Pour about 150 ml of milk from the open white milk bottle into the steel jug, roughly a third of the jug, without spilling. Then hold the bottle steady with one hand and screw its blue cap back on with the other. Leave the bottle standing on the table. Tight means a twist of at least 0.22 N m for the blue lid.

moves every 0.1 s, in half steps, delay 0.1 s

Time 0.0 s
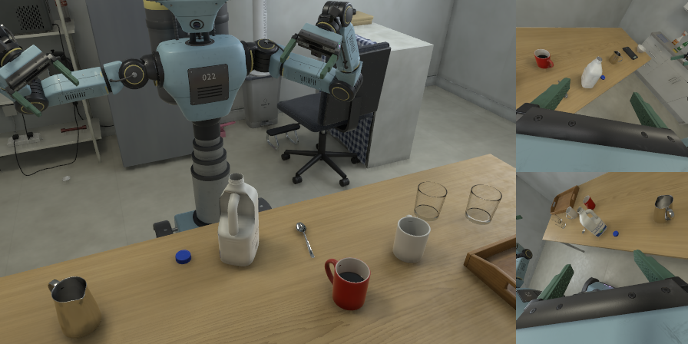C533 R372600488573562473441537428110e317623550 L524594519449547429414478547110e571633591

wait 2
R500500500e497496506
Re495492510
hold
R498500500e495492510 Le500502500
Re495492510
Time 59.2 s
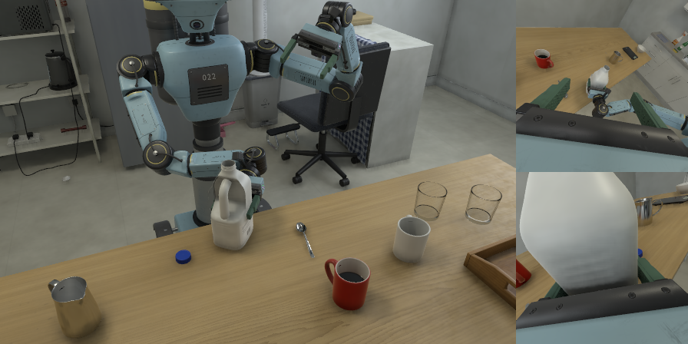C533 R474677466468518407405501532092e418668528 L524594519449547429414478547110e571633591

hold
hold
hold
hold
hold
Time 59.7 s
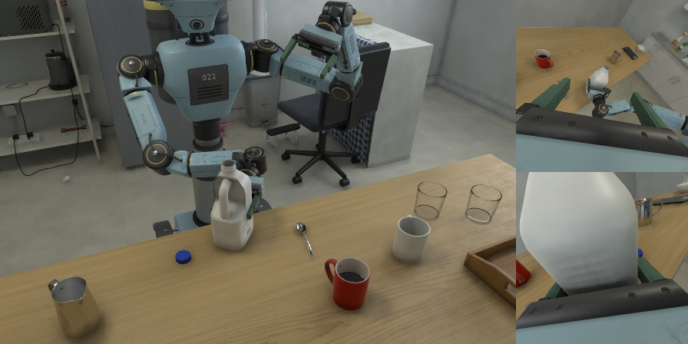C533 R474677466468518407405501532092e418668528 L524594519449547429414478547110e571633591

hold
hold
hold
hold
hold
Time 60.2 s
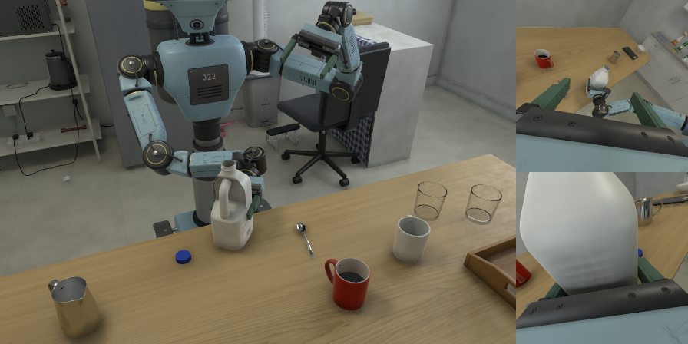C533 R474677466468518407405501532092e418668528 L524594519449547429414478547110e571633591

hold
hold
hold
hold
hold
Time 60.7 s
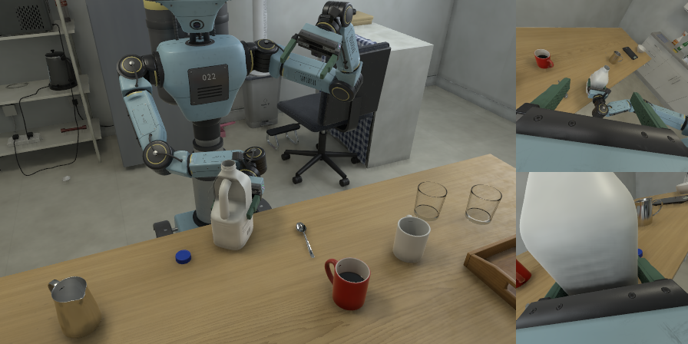C533 R474677466468518407405501532092e418668528 L524594519449547429414478547110e571633591

hold
hold
hold
hold
hold
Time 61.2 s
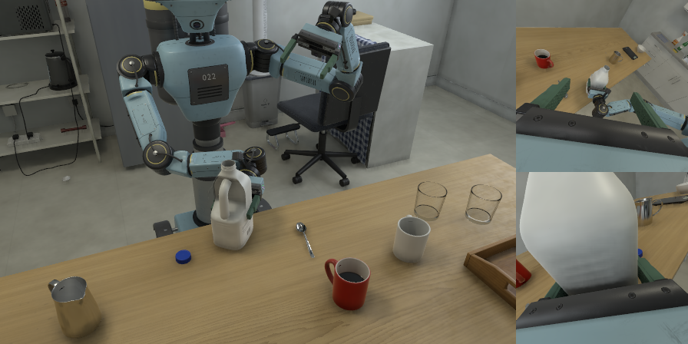C533 R474677466468517407405501532092e418668528 L524594519449547429414478547110e571633591

hold
hold
hold
hold
hold
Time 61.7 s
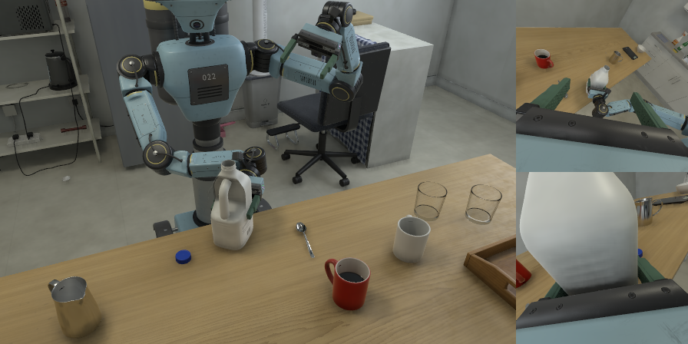C533 R474677466468517407405501532092e418668528 L524594519449547429414478547110e571633591

hold
hold
hold
hold
hold
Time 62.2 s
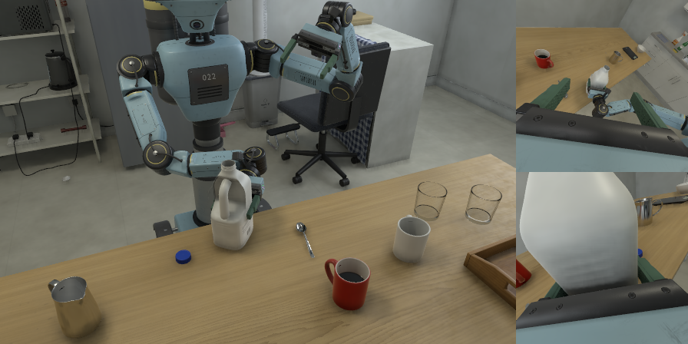C533 R474677466468517407405501532092e418668528 L524594519449547429414478547110e571633591

hold
hold
hold
hold
hold
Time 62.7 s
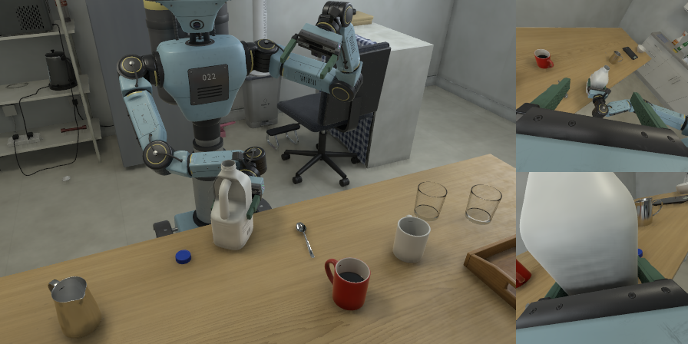C533 R474677466468517407405501532092e418668528 L524594519449547429414478547110e571633591

hold
hold
hold
hold
hold
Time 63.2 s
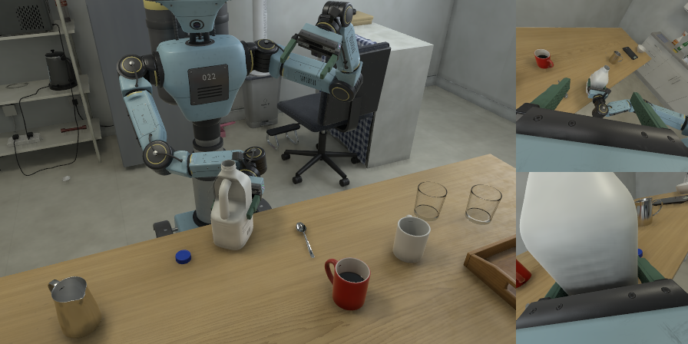C533 R474677466468517407405501532092e418668528 L524594519449547429414478547110e571633591

hold
hold
hold
hold
hold
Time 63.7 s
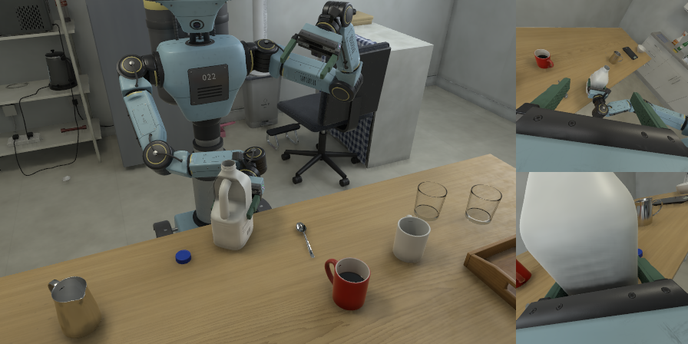C533 R474677466468517407405501532092e418668528 L524594519449547429414478547110e571633591

hold
hold
hold
hold
hold
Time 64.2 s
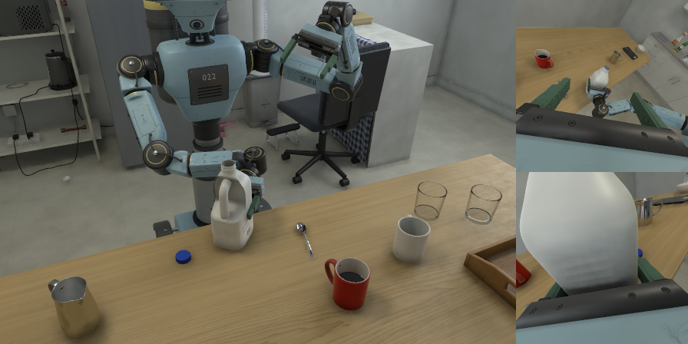C533 R474677466468517407405501532092e418668528 L524594519449547429414478547110e571633591

hold
hold
hold
hold
hold
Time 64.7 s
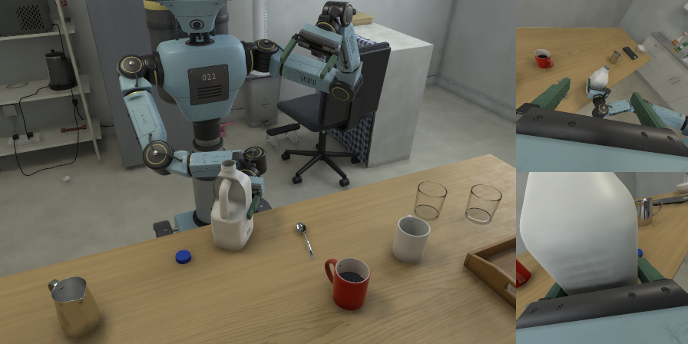C533 R474677466468517407405501532092e418668528 L524594519449547429414478547110e571633591

hold
hold
hold
hold
hold
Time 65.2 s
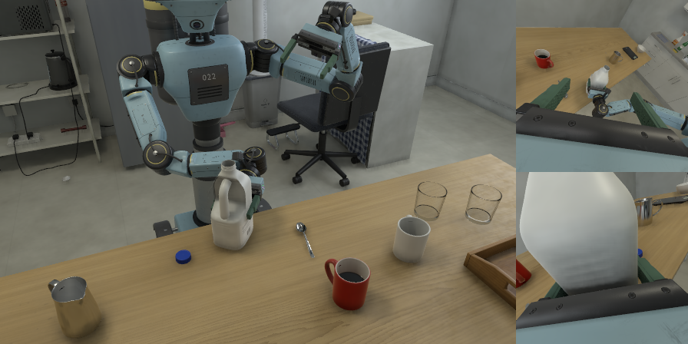C533 R474677466468517407405501532092e418668528 L524594519449547429414478547110e571633591

hold
hold
hold
hold
hold
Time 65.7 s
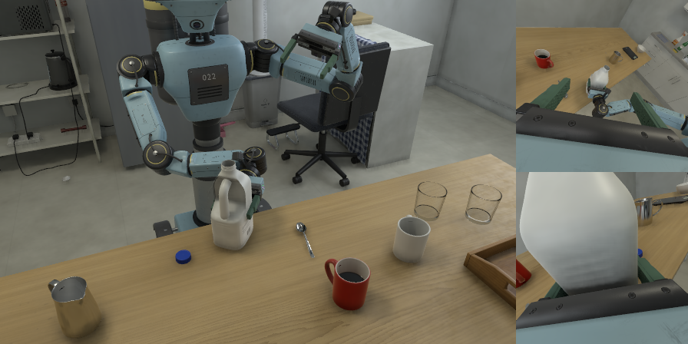C533 R474677466468517407405501532092e418668528 L524594519449547429414478547110e571633591

hold
hold
hold
R500500502500500502518
R500498504
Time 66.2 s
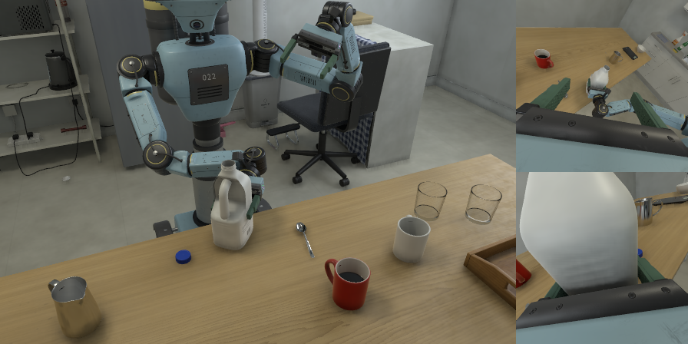C533 R474677466468517407405501532092e418668528 L524594519449547429414478547110e571633591

R503496514500498500500
R508496527502498500500
R514496542504496500500
R521494558504492498500e508518521
R523492573504490498500e510536541
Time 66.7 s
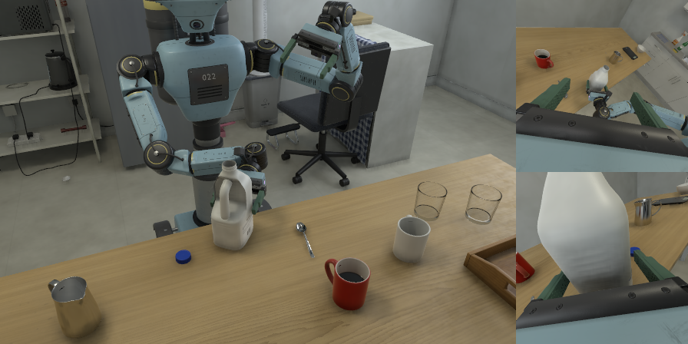C533 R476676471470519406405500530110e419669529 L524594519449547429414478547110e571633591

R521490580506488499491e511548555
R496494568510480499500e475556548
R462496545516470500477e432558536 L498500500
R430500519520462500500e394558532 L489506493500500498500
R413504504522456500489e368540516 L481516488500498496500
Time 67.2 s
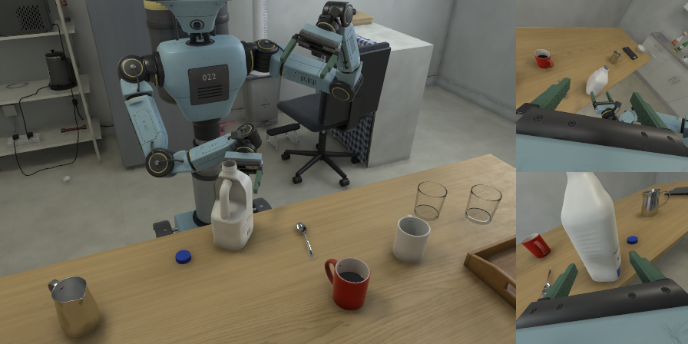C533 R477674490488528405401499512088e413682541 L524594519449547429414478547110e571634591

R402506491528456503500 L472528481501496494500
R402508479534458505496 L460536474501496492500
R409514461539462510500 L451546467501496492500
R417518446543470514500 L445558463499494490500
R424520433547478516500 L445570463501494490500
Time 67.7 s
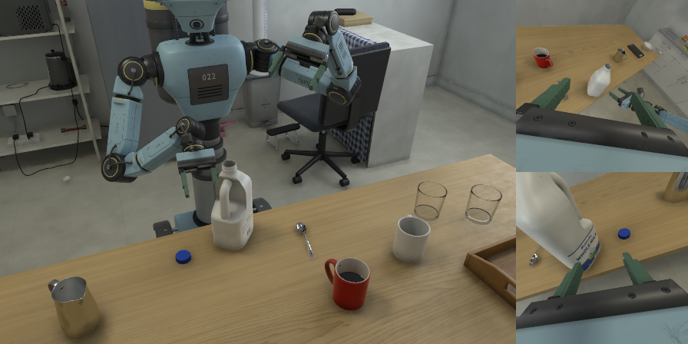C533 R452677486522556421404498472072e376684540 L514602514454550427412483544110e568636587

R435524424548484521500e472450453 L447578465501494492500
R459526422552488521500e513448443 L451582467501494492500
R483526424554490521500e533432427 L455584470501496492500
R505522430548494521500e548418420 L458586472499496492500
R516520437544498520500e563416428 L458588474499496494500
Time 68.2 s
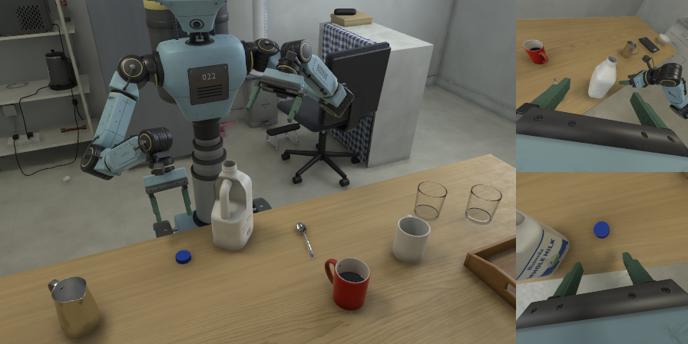C533 R437682468520587455409500458072e371669525 L501621505461554425409490540110e562646582

R525516448538500520500e572418443 L460588476501498494500
R526514456531502517500e577424455 L460588474501498494500
R522512462525502514500e577436471 L462590472501496494500
R517510471519502512500 L466590473501496494500
R514508479513502507500 L470588473501496494500
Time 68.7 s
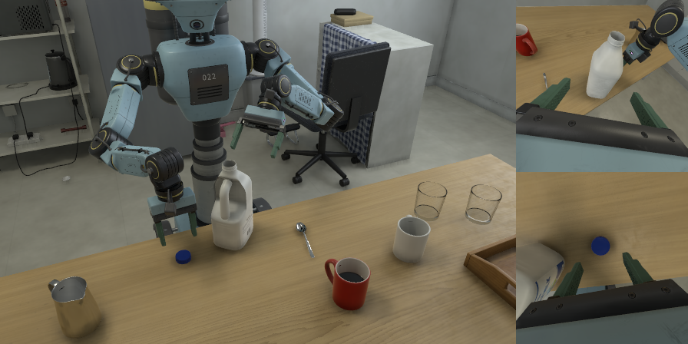C533 R441686451504600492409500458072e390647510 L489648497468556424407496537110e554658581

R509506487510500505500 L476582474
R503504494 L484570474500498498500
L492558479500498496500
L493542485
L497526490
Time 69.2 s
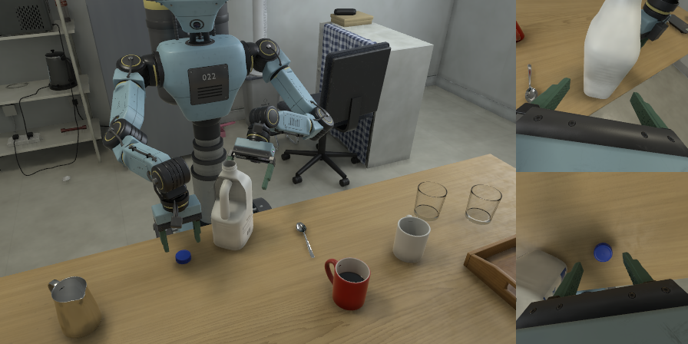C533 R443687448500600500409500459072e400641509 L483669490472557423406500534110e546667582

L501512494
R500500500
hold
hold
L500500500
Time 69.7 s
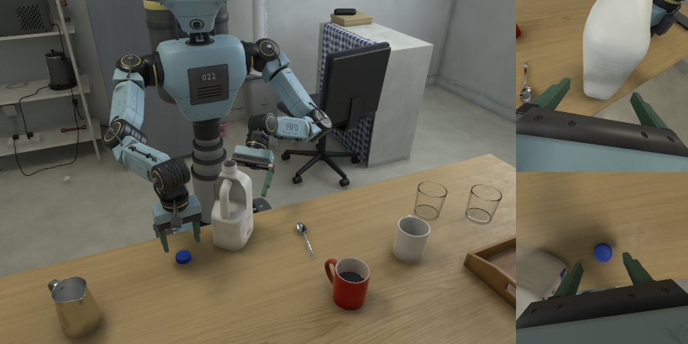C533 R443687448500600500409500459072e400642509 L483672488472558423406500534110e545668582

hold
R500504498
hold
hold
hold
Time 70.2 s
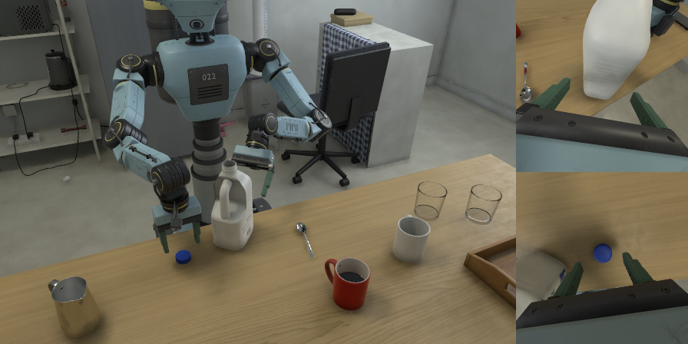C533 R443688448500600500409500459072e400642509 L483672488472558423406500534110e545669582

hold
hold
hold
hold
hold
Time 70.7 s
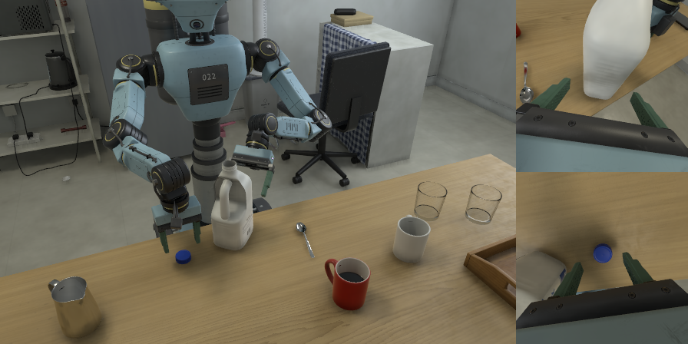C533 R443688448500600500409500459072e400642509 L483672488472558423406500534110e545669582

hold
hold
hold
hold
hold
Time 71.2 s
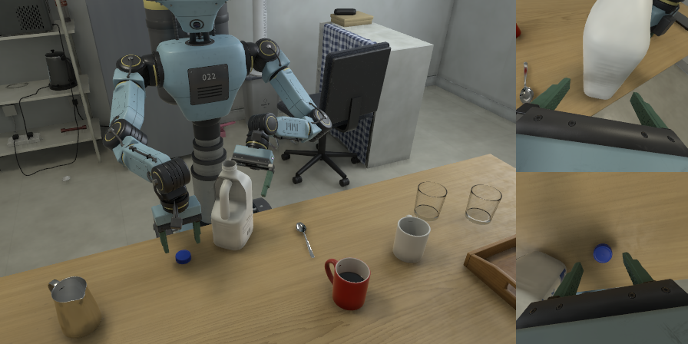C533 R443688448500600500409500459072e400642509 L483672488472558423406500534110e545669582

hold
hold
hold
hold
hold
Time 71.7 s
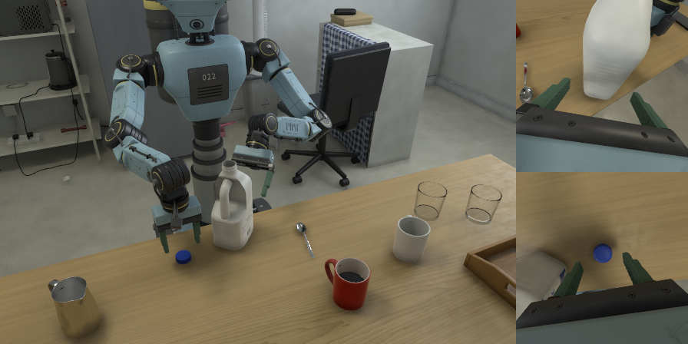C533 R443688448500600500409500459072e400642509 L483672488472558423406500534110e545669582

hold
hold
hold
hold
hold
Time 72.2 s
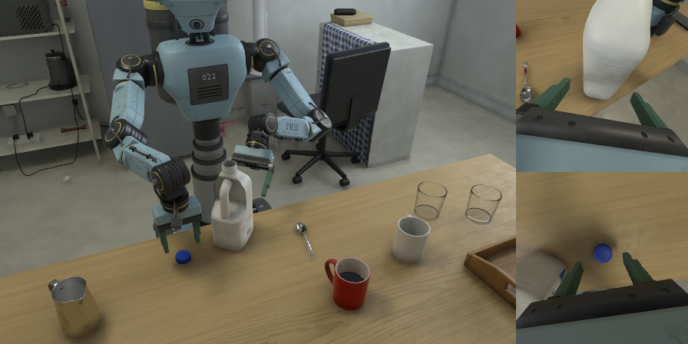C533 R443688448500600500409500459072e400642509 L483672488472558423406500534110e545669582

hold
hold
hold
hold
hold
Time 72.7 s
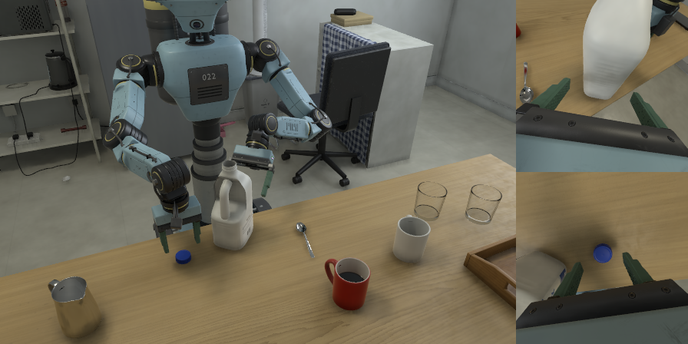C533 R443688448500600500409500459072e400642509 L483672488472558423406500534110e545669582

hold
hold
hold
hold
hold
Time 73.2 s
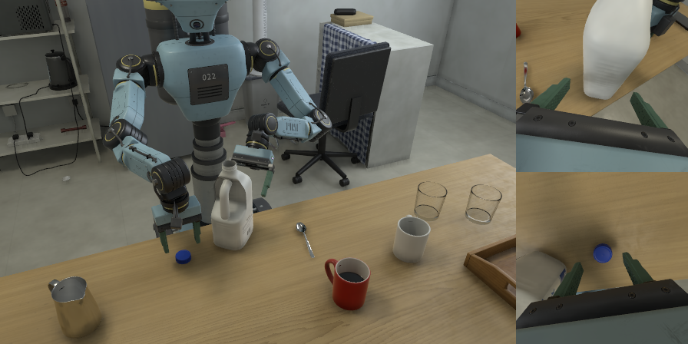C533 R443688448500600500409500459072e400642509 L483672488472558423406500534110e545669582

hold
hold
hold
hold
hold
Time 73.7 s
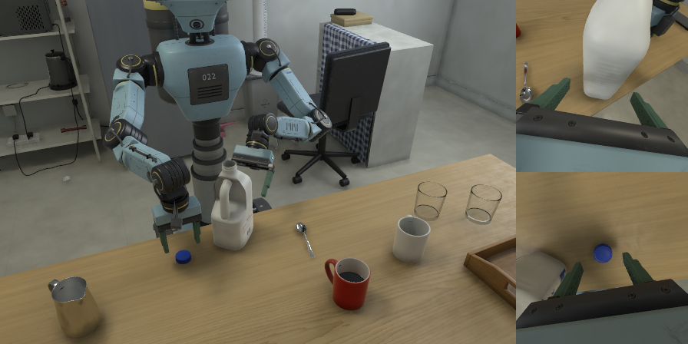C533 R443688448500600500409500459072e400642509 L483672488472558423406500534110e545669582

hold
hold
hold
hold
hold
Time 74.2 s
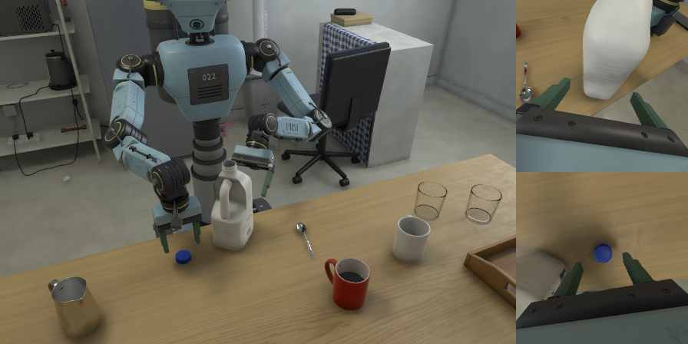C533 R443688448500600500409500459072e400642509 L483672488472558423406500534110e545669582

hold
hold
hold
hold
hold
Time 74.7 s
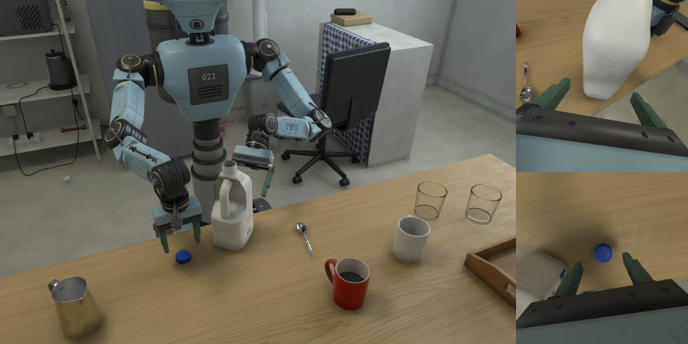C533 R443688448500600500409500459072e400642509 L483672488472558423406500534110e545669582

hold
hold
hold
hold
hold
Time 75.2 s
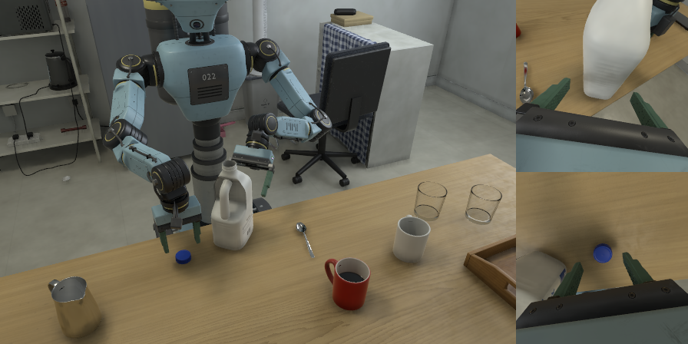C533 R443688448500600500409500459072e400642509 L483672488472558423406500534110e545669582

hold
hold
hold
hold
hold
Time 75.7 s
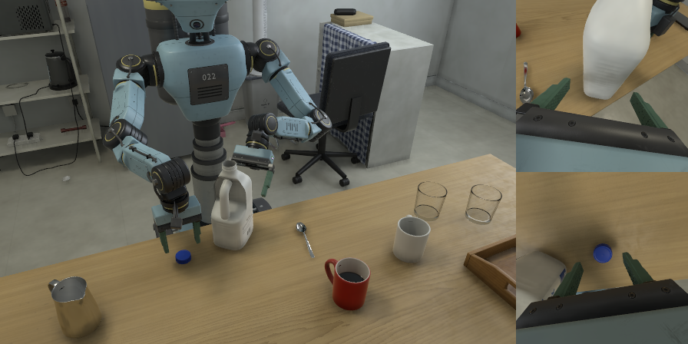C533 R443688448500600500409500459072e400642509 L483672488472558423406500534110e545669582

hold
hold
R500514500500500500496 L495506489
R498530502500500500492 L490512477500502500500
R496538502 L487518465
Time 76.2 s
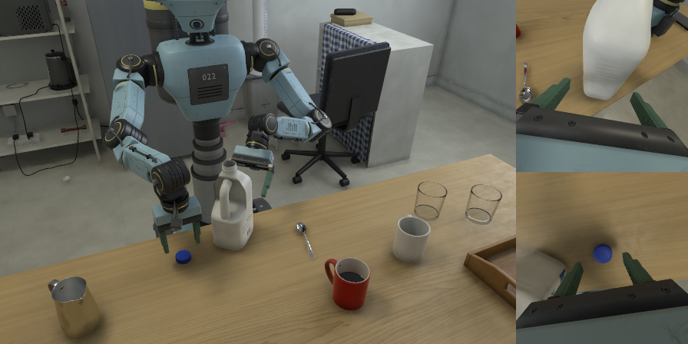C533 R443689448500600500409500459072e400642509 L482673487472557423406500534110e545669582

R496536500 L484520458500502500500
R498532500 L482522456
R500526500 L484522456500502500500
L487518465
R500504502500500500497 L490512475500502500500
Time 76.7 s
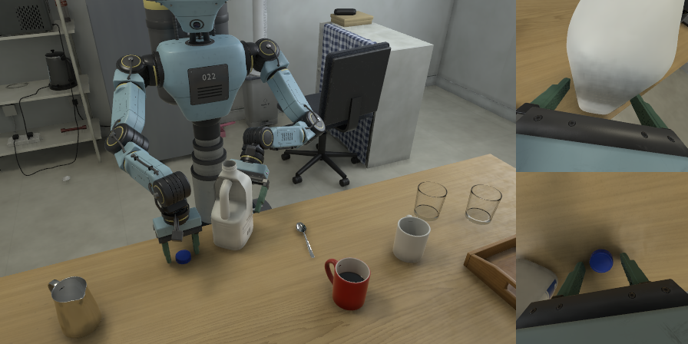C533 R442697448500600500409500459064e401646510 L478678477471558424407500536110e538668576

R500500502
hold
L500500500
hold
R500500500500500500460 L500500500500500500460
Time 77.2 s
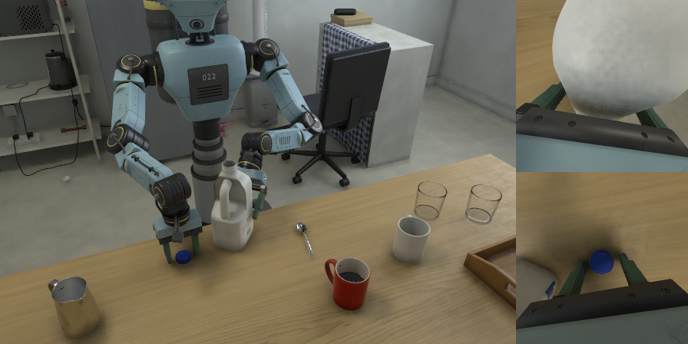C533 R442698448500600500409500459061e401646510 L477680473470558424407500537110e536667574

R500500500500500500460 L500500500500500500460
R500500500500500500460 L500500500500500500460
R500500500500500500490 L500500500500500500460
R500500500500500500490 L498500500500500500490
R500500500500500500490 L498500500500500500490
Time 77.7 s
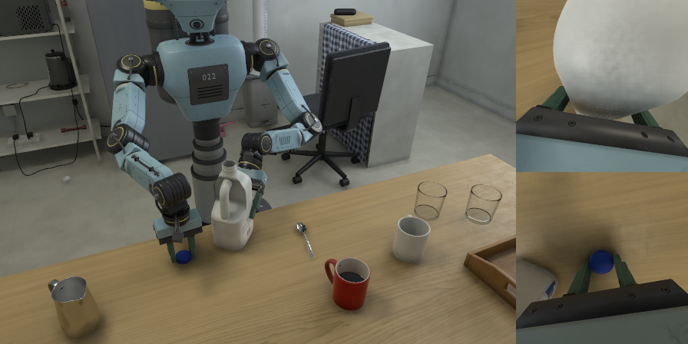C533 R442698448500600500409500459041e401646510 L477680473470558424407500537090e536667574

L498500500500500500490
hold
hold
hold
hold
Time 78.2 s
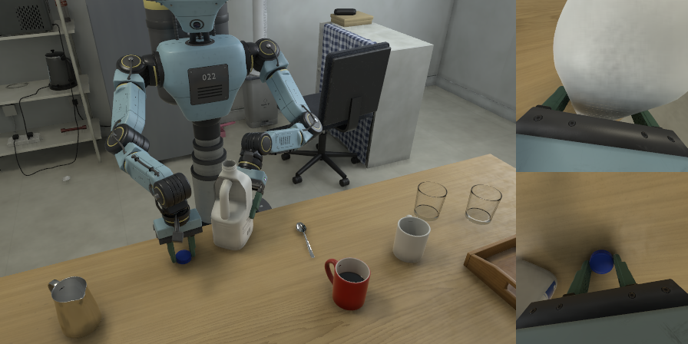C533 R442698448500600500409500459041e401646510 L477680473470558424407500537090e536667574

hold
hold
hold
hold
hold
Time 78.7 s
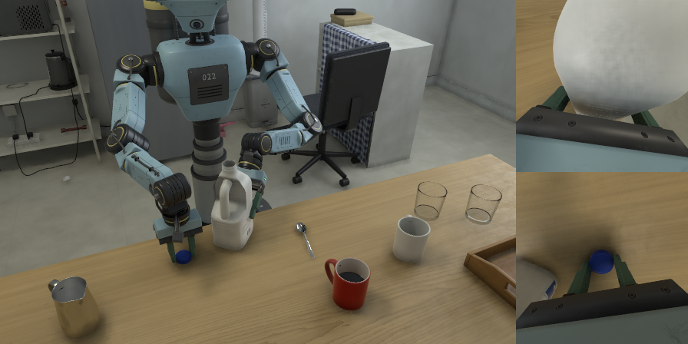C533 R442698448500600500409500459041e401646510 L477680473470558424407500537090e536667574

hold
hold
hold
hold
hold
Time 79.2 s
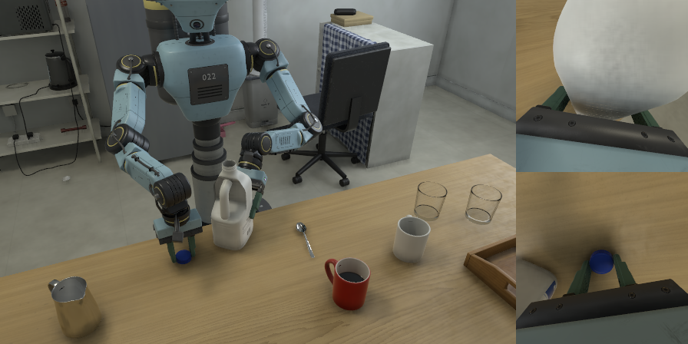C533 R443698448500600500409500459041e401646510 L477680473470558424407500537090e536667574

hold
hold
hold
hold
hold
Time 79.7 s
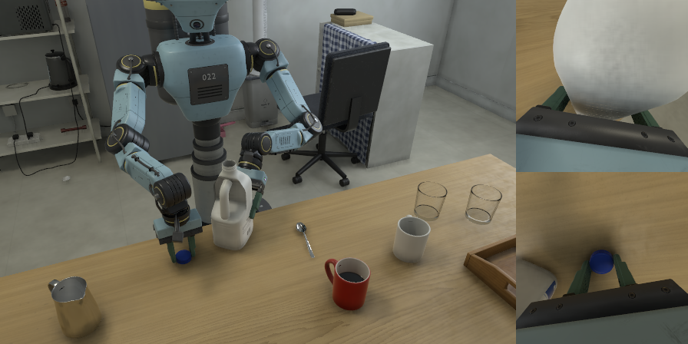C533 R442698448500600500409500459041e401646510 L477680473470558424407500537090e536667574

hold
hold
hold
hold
hold
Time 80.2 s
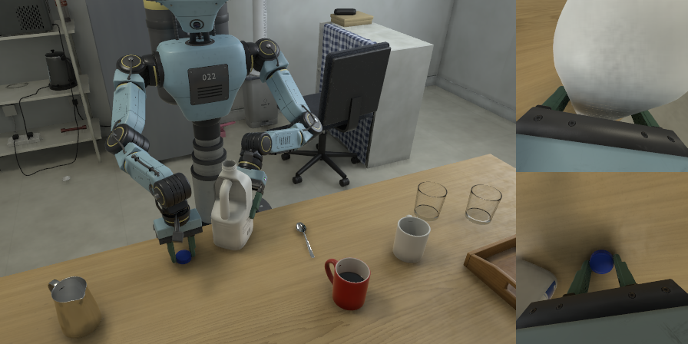C533 R442698448500600500409500459041e401646510 L477680473470558424407500537090e536667574

hold
hold
hold
hold
hold
